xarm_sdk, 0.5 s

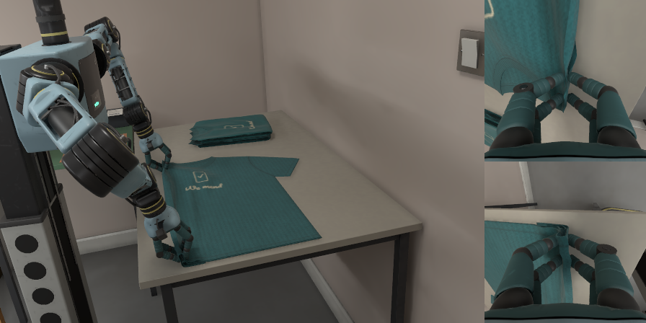R 281 -195 25, 29 3 -96, -95 -10 -30, 2, tips 19 -11 129, 19 7 128, -19 9 129, -19 -10 129. L 216 398 27, 30 3 -95, -95 -10 -30, 3, tips 19 11 129, 19 -8 129, -19 -9 129, -19 9 129. Base. Camera 374 -1155 643, 8 92 -38, 99 -12 -9
right.set_servo_cartesian([281.0, -194.8, 24.8, -162.8, 0.0, -83.8])
right.set_gripper_position(17)
right.move_thumb(18.6, -11.4, 129.1)
right.move_index(18.6, 7.0, 128.0)
right.move_middle(-18.6, 8.8, 128.5)
right.move_ring(-18.6, -9.6, 129.0)
left.set_servo_cartesian([215.6, 397.8, 26.5, -162.6, 0.0, -84.0])
left.set_gripper_position(20)
left.move_thumb(18.9, 10.7, 128.5)
left.move_index(18.6, -8.2, 128.5)
left.move_middle(-18.6, -9.4, 128.9)
left.move_ring(-18.6, 9.1, 128.8)
base.move(0.0, 0.0, 0.0)

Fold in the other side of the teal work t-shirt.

right.set_servo_cartesian([269.7, -195.8, 29.2, -163.3, 0.0, -83.8])
right.set_gripper_position(282)
right.move_thumb(18.6, -27.3, 131.0)
right.move_index(18.6, 27.3, 130.9)
right.move_middle(-18.6, 26.3, 131.6)
right.move_ring(-18.6, -27.3, 130.9)
left.set_servo_cartesian([204.7, 396.9, 30.8, -163.2, 0.2, -84.0])
left.set_gripper_position(281)
left.move_thumb(18.9, 27.0, 131.1)
left.move_index(18.6, -27.0, 130.8)
left.move_middle(-18.6, -27.3, 131.2)
left.move_ring(-18.6, 26.9, 131.0)
